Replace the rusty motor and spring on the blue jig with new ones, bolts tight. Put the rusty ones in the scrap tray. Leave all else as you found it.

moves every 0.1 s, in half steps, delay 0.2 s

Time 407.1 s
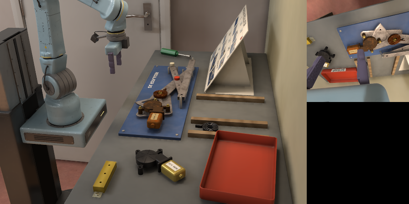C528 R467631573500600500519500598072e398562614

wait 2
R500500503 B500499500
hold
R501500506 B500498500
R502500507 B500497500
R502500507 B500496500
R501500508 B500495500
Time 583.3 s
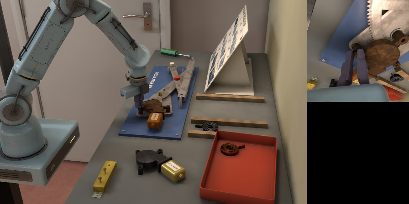C528 R483676575500600500576500565008e437563547

R494500498500386500500
R494500495500382500500
R497500495500384500500
R498500493498382499500
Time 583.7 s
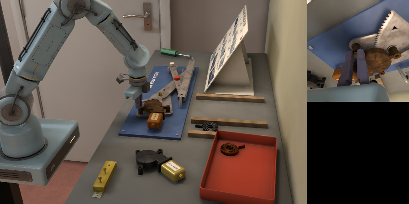C528 R482675575500600500519500598008e439564540

R498500493498382499500e518510458
R501500493500386500500
R502500494500398500500
R502500494498414499500
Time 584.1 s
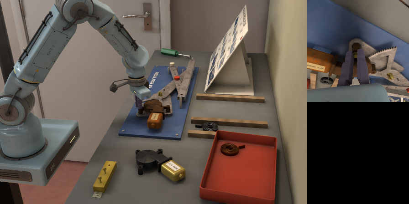C528 R481675574500600500445500583008e442565534

R502500497500444500500
R501500498500478500510
R501500498500496500503
R501500498500502500500
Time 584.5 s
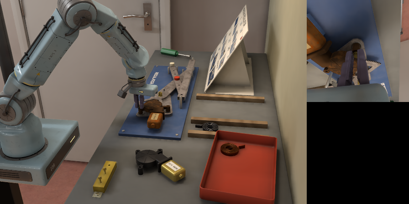C528 R482675573499600500406499534008e445567528

R500500503500536500500
R498500506500580500500
R498500509500608500500
R501500508500618500500
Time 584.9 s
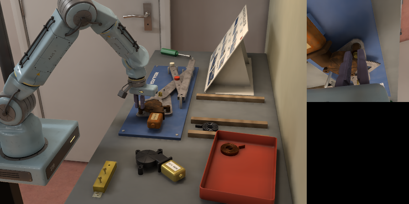C528 R481675573499600500413499549012e443566530

R503500505500598500500
R503500502498566499488
R501500498498534499500
R500500500500512500500
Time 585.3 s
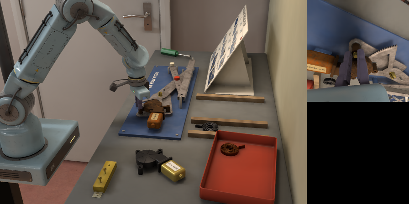C528 R482675575499600500471500596012e440564538

hold
hold
hold
hold
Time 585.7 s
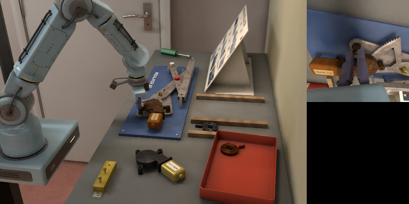C528 R482675575500600500481500598008e440564538

hold
R500500497500454500500
R499500494500410500500
R499500494500394500500e518512461
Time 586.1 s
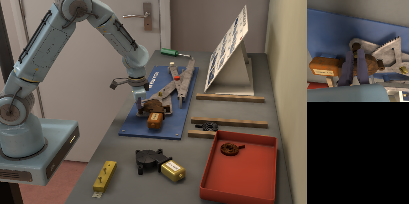C528 R482675575500600500476500597008e440564538

R499500494500396500500
R501500496500414500500
R501500496500436500500
R501500498500464500500
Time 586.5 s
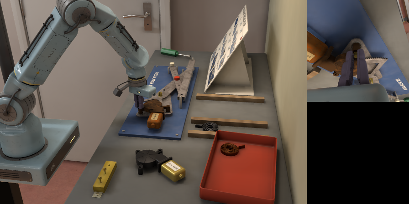C528 R482675573500600500415500553008e443566531

R501500498500488500510
R500500500500498500504
R500500500500508500500
R499500504500548500500
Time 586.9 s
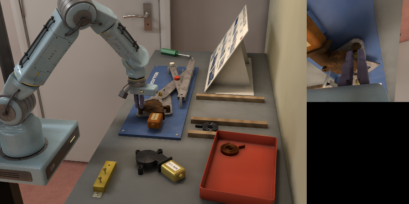C528 R482675573500600501405500532008e444567528

R499500507500590500500
R503500510500612500500
R507500508500614500500
R508500503500588500500e494498523
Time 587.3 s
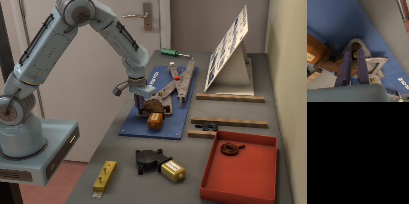C528 R482675574500600500430500571012e443566531

R504500501500556500488
R503500500500526500500
R501500498500508500500
hold
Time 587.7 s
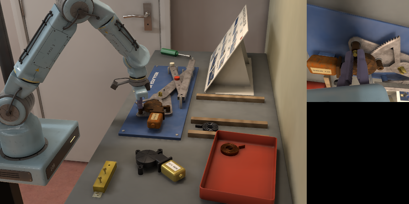C528 R483675575500600500481500598009e441564537

R501500498499494502500
R500500497499454502500
R497500498500408500500
R498500496500388500500
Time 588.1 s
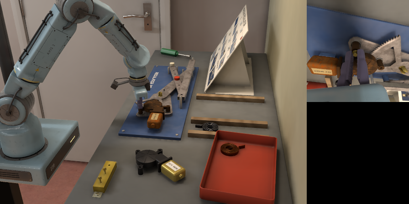C528 R483675575500600500475500597009e441565537

R498500496500392500500
R500500497500430500500
R501498498500474500500
R501494498
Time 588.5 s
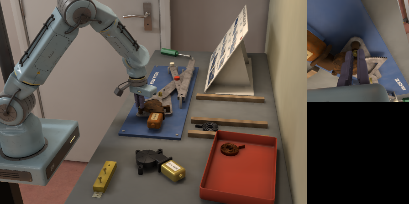C528 R482675574500600500415499553009e444566531

R501492498
R501490498
R503490500498500499500
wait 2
R501496498
R501500498500500500510
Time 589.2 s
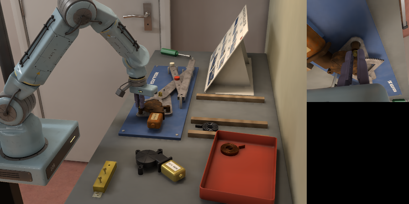C528 R482675574500600500412499548009e444567530

hold
R503500500498508499500
R505500504498548499500
R503500505500590500500
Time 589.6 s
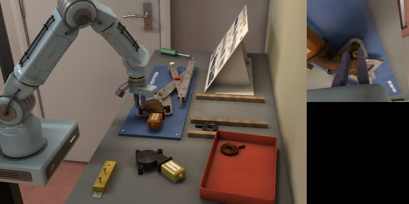C528 R481675574499600500414499550018e444566530

R499500504501612498492e485490532
R499500502498614499500
R500500500500588500500
R502500501500556500488
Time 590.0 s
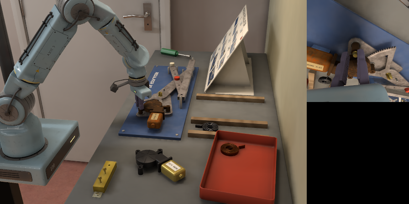C528 R482675575500600500463500593013e442565535

R500500500500528500500
hold
hold
R500500497500494500500
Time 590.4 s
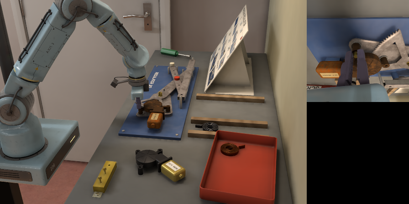C528 R482675575500600500499500600009e440564539

R498500496500454500500
R498500493500408500500
R498500493500390500500
R501500493500388500500
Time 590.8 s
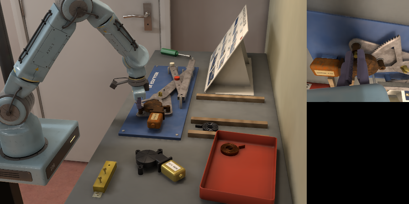C528 R482675574500600500465500594009e441564536

R501500493498394499500e517514462
R502500494498410499500
R502500497500442500500
R501500498500478500510
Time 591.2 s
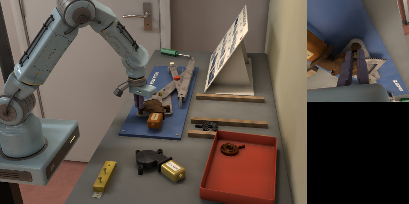C528 R481675573500600500413500549009e443566530

hold
R501500498500504500500
R502500504500538500500
R505500509498584499500
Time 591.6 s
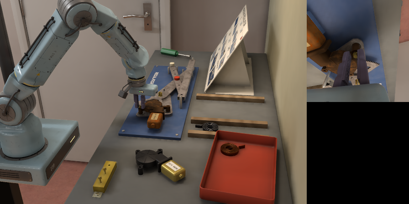C528 R481675573499600500405499533016e445567527

R504500511498610499493
R507500508501618498500
R508500503501594498500
R506500502500560500488
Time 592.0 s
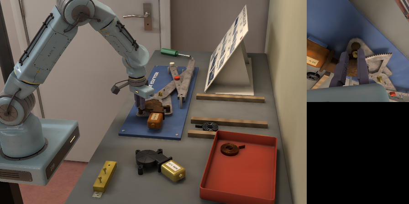C528 R482675574500600500443500583016e443565533

R504500501500532500500
hold
hold
hold
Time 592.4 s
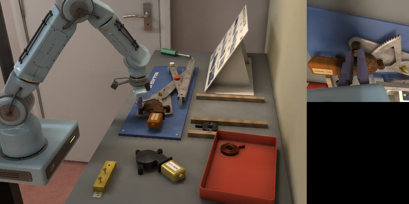C528 R483675575500600500481500598008e441564538

R498500499500464500500
R498500499500416500500
R497500498500390500500
R497500498500388500500e518514461
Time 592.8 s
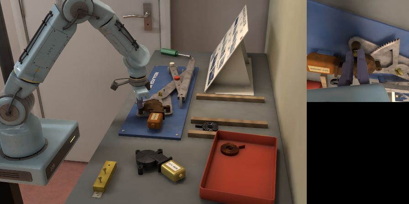C528 R483675575500600500462500593008e441565537

R500500497500422500500
R500500500500466500500
R500496500
R500492500
